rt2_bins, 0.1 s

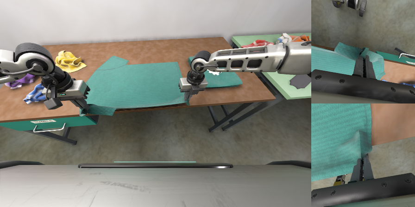R 423 -166 892, -7 0 -100, 9 -100 0, 5. L 322 290 973, -6 -1 -100, -9 100 -1, 3. Base. Head 0 58. Camera 109 0 1339, 53 0 -85, 0 -100 0

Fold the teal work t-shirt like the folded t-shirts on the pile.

0 134 128 130 127 133 128 240 142 129 133 128 133 128 254 128 128 128 128 128
